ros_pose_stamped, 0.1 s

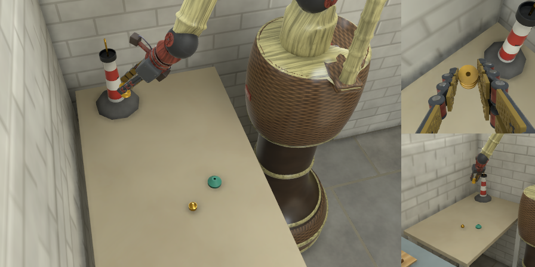R 608 64 262, 56 -36 -75, -55 -84 0, 28. Camera 575 983 1086, -13 -64 -76, -98 20 1
pose: {position: {x: 0.6079, y: 0.0643, z: 0.2618}, orientation: {x: 0.895, y: -0.267, z: 0.342, w: 0.100}}
gripper: {position: 0.0284}

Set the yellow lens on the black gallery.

pose: {position: {x: 0.6191, y: 0.0174, z: 0.2861}, orientation: {x: 0.887, y: -0.289, z: 0.341, w: 0.112}}
gripper: {position: 0.0010}
